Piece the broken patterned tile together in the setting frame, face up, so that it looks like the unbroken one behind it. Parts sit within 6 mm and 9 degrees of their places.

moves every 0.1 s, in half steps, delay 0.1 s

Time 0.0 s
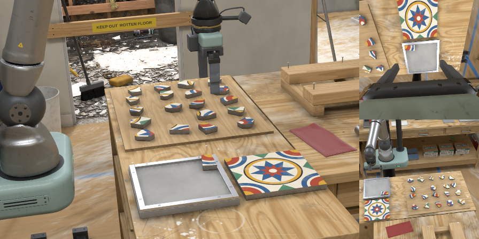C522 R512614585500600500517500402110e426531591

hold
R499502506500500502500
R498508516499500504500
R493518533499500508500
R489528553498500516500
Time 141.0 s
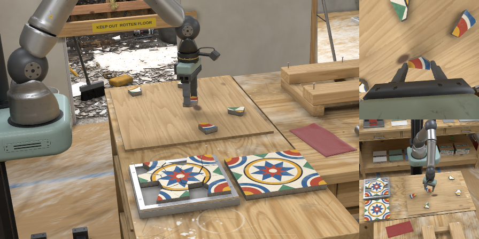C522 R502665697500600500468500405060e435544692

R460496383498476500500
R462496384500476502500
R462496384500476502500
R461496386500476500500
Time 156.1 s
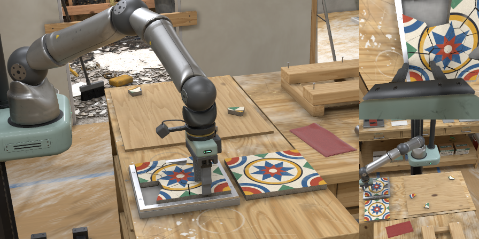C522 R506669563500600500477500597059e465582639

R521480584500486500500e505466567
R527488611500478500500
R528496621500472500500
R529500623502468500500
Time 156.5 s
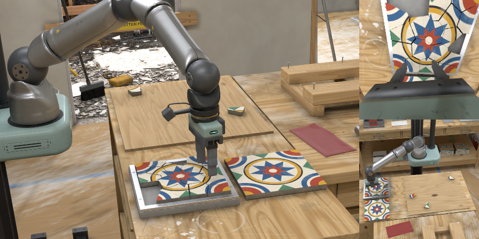C522 R510664579500600500467500594066e465575652

R531500624502466502500
R529500623500466502500
R529500625500468500500
R529500623500468500500
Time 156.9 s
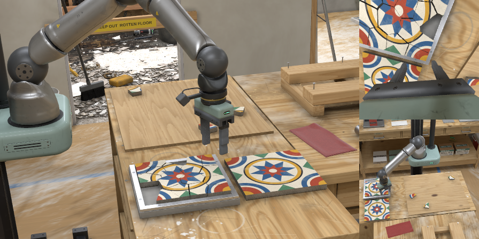C522 R516664607500600500444500583066e463568669

R530500621500468500500e485488567
R529500625502468500500e485492565
R529500623502468500500
R530500621500468500500
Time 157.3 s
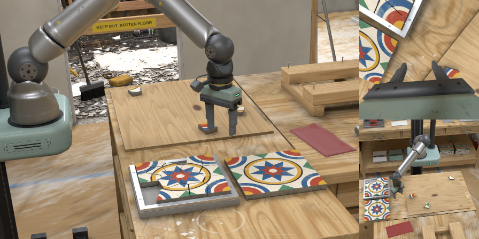C522 R523664634500600500425500567066e459564684

R529500623500466500500
R529500625500466500500
R530500621500468500500
R530502621500468500500
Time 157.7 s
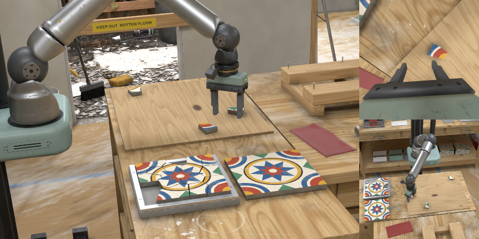C522 R529664662500600500411500545066e456564695

R528504615500470500500
R524508600502476500500
R519512579502484500500
R513514552500492500500
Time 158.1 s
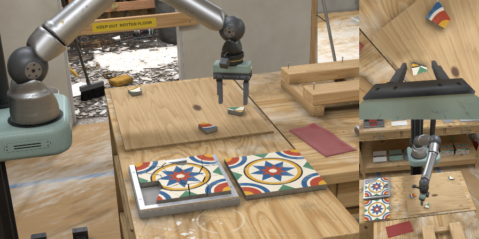C522 R535665687500600500403500525066e455568704

R506514529
R503510510
hold
hold
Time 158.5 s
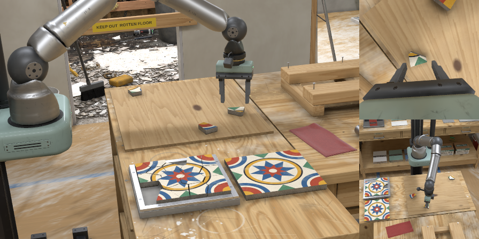C522 R537668695499600500402499521066e456571707

hold
hold
R502508498
R502516498
R502520500
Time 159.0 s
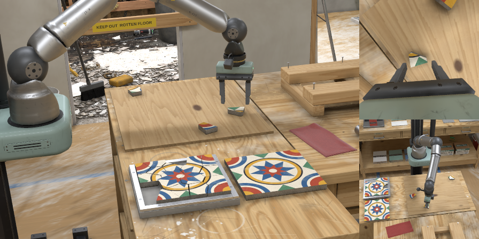C522 R537669694499600500402500521066e457571707

R500522500
R500518500
R500510498
R500504498
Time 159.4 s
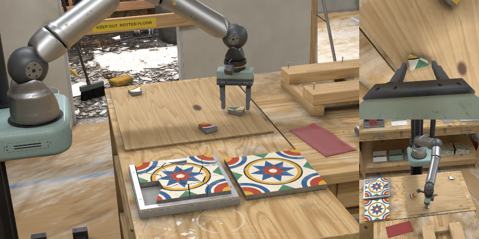C522 R537673694499600500402499521066e458573707

R500502500
R500500500500500500474
R500500500
hold
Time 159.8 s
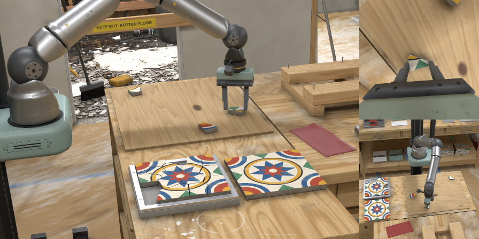C522 R537673694499600500402500521052e458573707

hold
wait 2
R500486500
R497470494e490486503
R483462465500498500500
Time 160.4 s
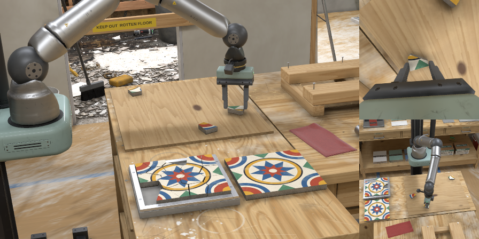C522 R537671694500600500402500521052e458573707

R465464434500496500500
R452474407500496500500
R446488396500496500500
R443496391500496500500
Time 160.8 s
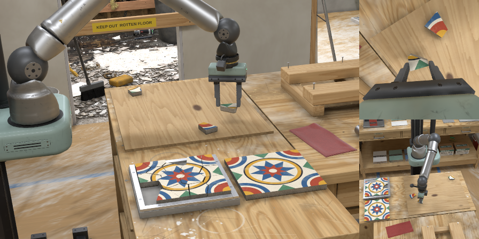C522 R529665678500600500402500519052e454564702

R443496389500494500500
R443496389500494502500
R443496389500496502500
R443496389500496500500
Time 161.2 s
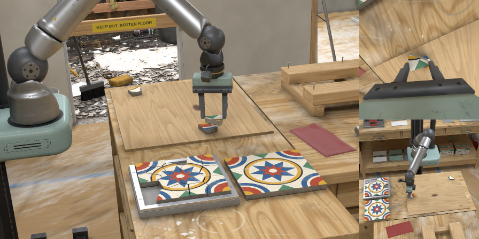C522 R518664657500600500401500515052e450556690

R443494389500494500500
R443494389500494500500
R443496391500496500500
R444498393500496502500e497496449
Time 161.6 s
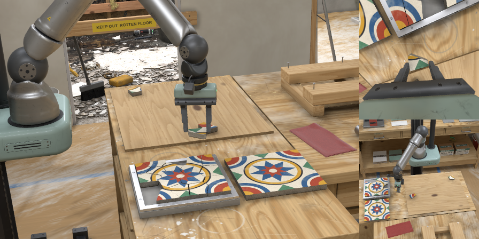C522 R503663629500600501401500511052e448551677

R448498396498494502500e501500452
R454500409e498500453
R462502428500498500500e500502460
R474506454
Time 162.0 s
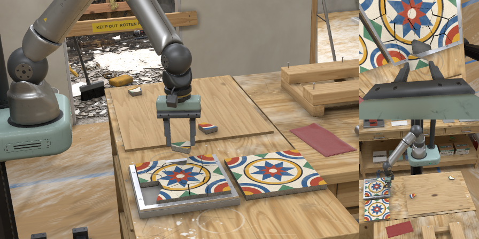C522 R493663609500600500400500508052e447551666

R485508474
R494504487
hold
hold
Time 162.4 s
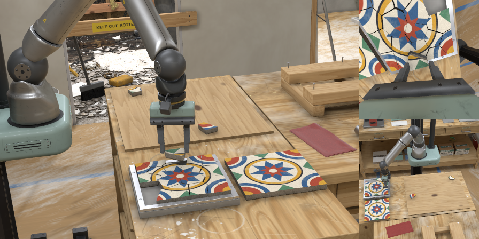C522 R489664602500600500400500507052e448551661

hold
hold
R502508500
R504514501
R504516501
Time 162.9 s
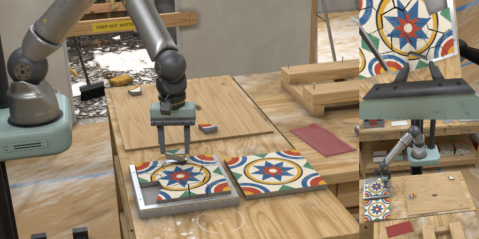C522 R490665602500600500400499508052e448552661

R500514500
R499512496
R501510494
R501508496
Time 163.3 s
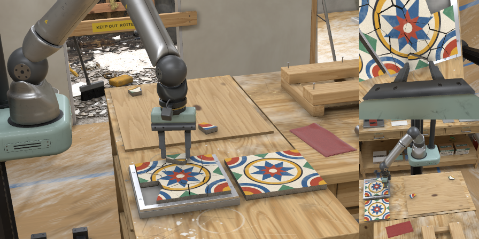C522 R490669602499600500400499508052e450553660

R500508500
hold
hold
hold
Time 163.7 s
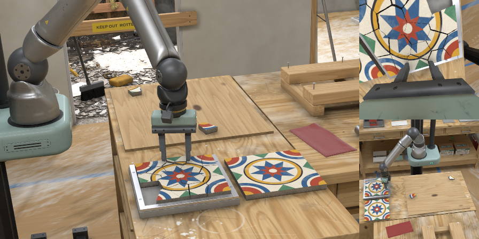C522 R490670601500600500400500508052e451554659

R500500500500500500510
R500500500500500500505
hold
hold
hold
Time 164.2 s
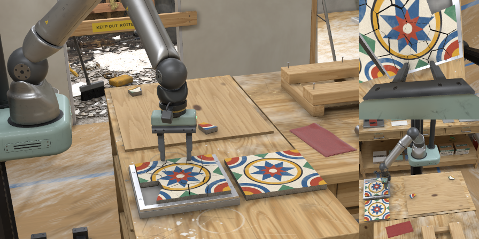C522 R490670601500600500400500508057e451554659

hold
R501486504
R506472515500502500511
R518472547500516500500
R531482581500532500500
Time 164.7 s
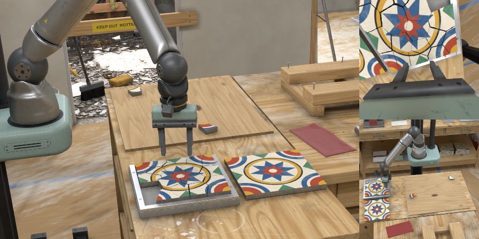C522 R491666604500600500400500510057e449553661

R542490607500544500500
R544496617500554500500
R546500621500558500500
R548500622500558500500
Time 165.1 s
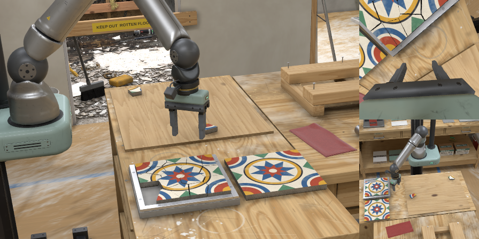C522 R499664624500600500408500539068e448552677

R546502620500556500500
R545504613500554500500
R539508596500546500500
R532512577500536500500e502528557
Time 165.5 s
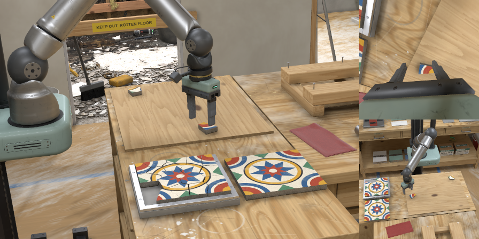C522 R510665654500600500436500577068e448555695

R519514549500522500500
R510514528500510500500
R503510510
hold
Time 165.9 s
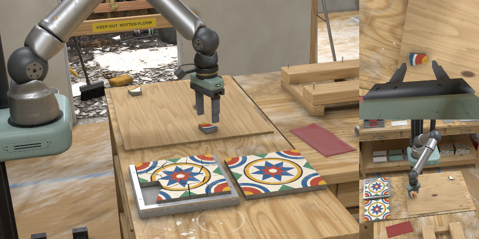C522 R514668663499600500448500585068e449560703

hold
hold
hold
R500510498
R500520498500502500500
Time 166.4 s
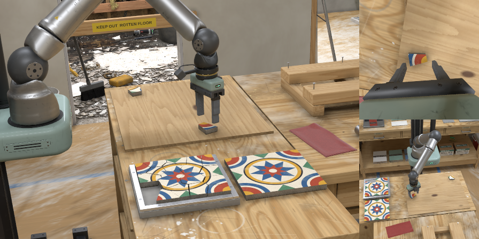C522 R514668663500600500448500585068e449560704

R498526498
R498526498500502498500
R500520498
R500514500
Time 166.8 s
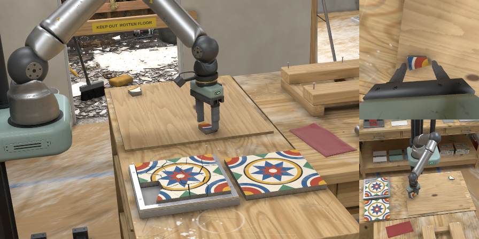C522 R514674663500600500449500586068e451563703

hold
R500502500
R500500500500500500475
R500500500
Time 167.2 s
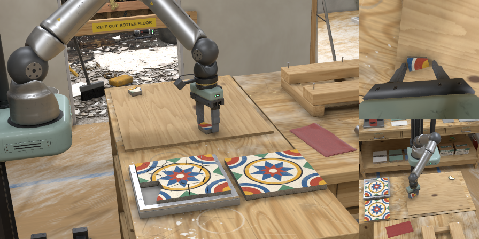C522 R514675663500600500449500586068e452563703

hold
hold
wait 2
R500486500
R499470494500498500500
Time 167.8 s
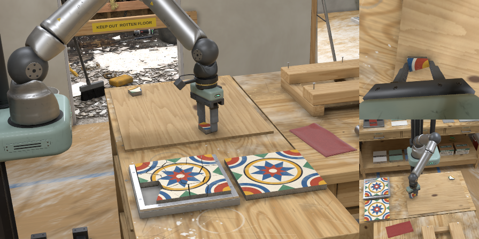C522 R514675663500600500449500586054e452563703

R487464466500486500500
R475464434500468500500
R465476406502446502500
R457490391500426502500
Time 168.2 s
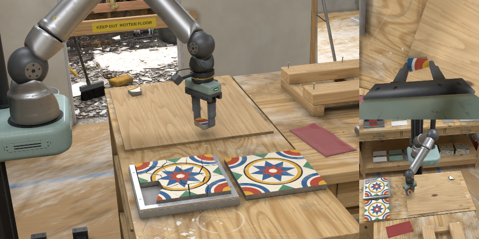C522 R511668656501600500439500579054e449558698

R456496385500416500500
R456494385500414500500
R456496385500414500500
R456496385500414500500
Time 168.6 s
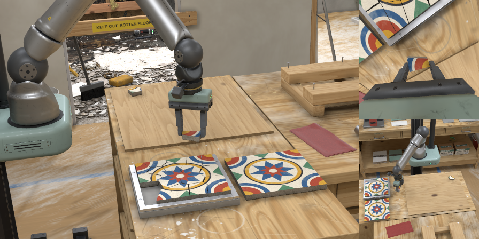C522 R500666627500600500402500522054e448552679

R456496385500414500500
R458496385500414500500
R458496383500414500500e487502417
R456496383498414500500
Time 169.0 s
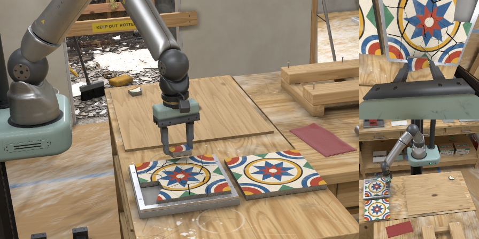C522 R490665602500600500409500458054e446550658

R456496385498414500500
R457496387500414500500
R459498387500416500500
R462500394500422500500
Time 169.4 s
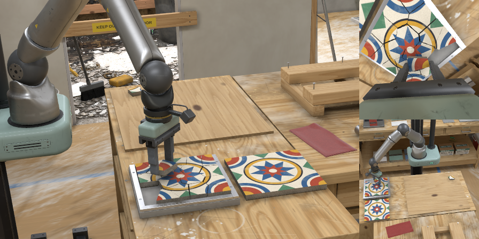C522 R481665576500600500454500411054e441552639

R468500411500440500500
R473502430498458500500
R482506455498478500500
R489508474500492500500
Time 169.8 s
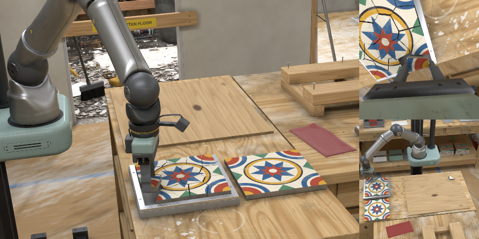C522 R474665558500600500493500400054e437557625

R498504488
hold
R500500502
hold
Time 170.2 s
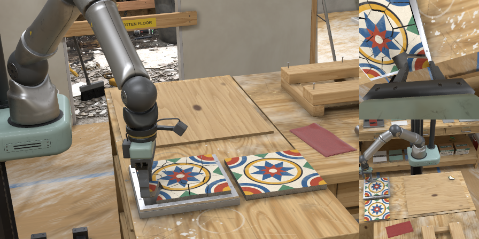C522 R473666555500600500495500400054e436558622

hold
hold
R500506502
R499514504
R500518502
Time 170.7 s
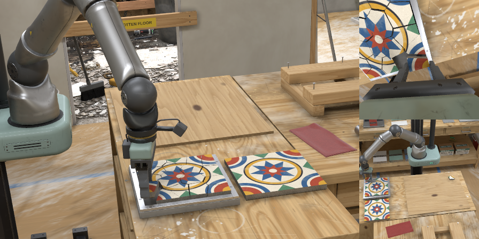C522 R473666556500600500495500400054e436558622

R500516502
R502510502
R504508503
R504508503
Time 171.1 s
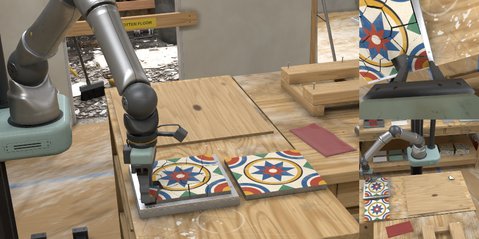C522 R473670556500600500495500400054e437560621

R502510500
R498508498
R497508495
hold
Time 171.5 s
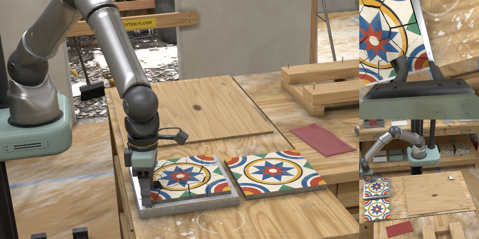C522 R473672556500600500495500400054e438561621

hold
hold
R500500500500498500510
R500500500500498500505
hold
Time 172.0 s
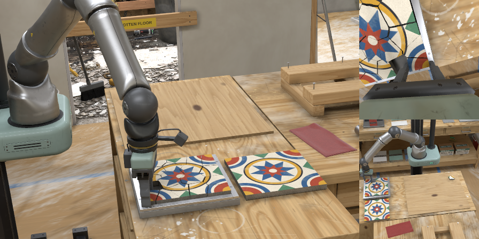C522 R473672556500600500496500400062e438561620

hold
hold
hold
R500486500
R499472506500500500503
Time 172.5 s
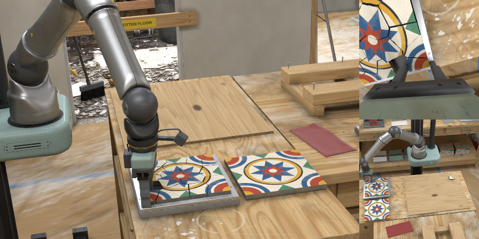C522 R473672556500600500496500400059e438561620

R497464536
R496466572500498500500
R494476602500494500500
R490490616500490500500
